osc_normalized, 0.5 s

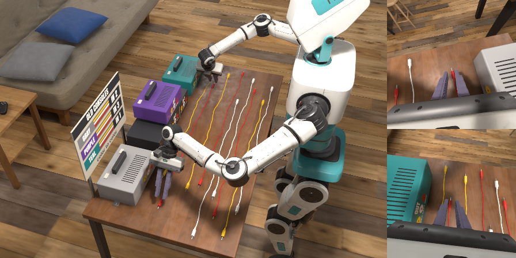R 546 -329 57, -2 -50 -87, -100 3 0, 22. L 537 446 57, 4 50 -87, 100 -7 0, 22. Base. Camera 115 1309 1343, 23 -68 -70, -95 -31 -1

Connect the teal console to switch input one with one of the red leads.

[0.011, 0.011, -0.252, -0.006, -0.013, 0.060, 0.66, 0.024, 0.031, -0.250, 0.003, 0.004, 0.116, 0.66, 0.000, 0.000, 0.000]
